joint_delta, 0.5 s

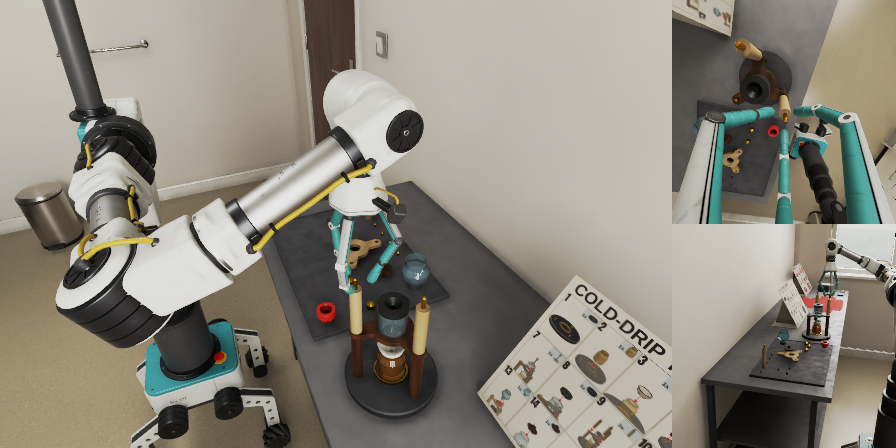R joints 118 87 -90 93 -87 115 20, 406 -521 1043, -4 1 -100, -97 24 4, 35, tips 0 -24 199, 20 12 199, -21 12 199. Torso joints 288. Base. Camera 230 -982 1497, 25 78 -57, 94 -34 -5

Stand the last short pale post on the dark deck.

R690443311493549497550501t500500500i500500500m500500500 T501 B500500500
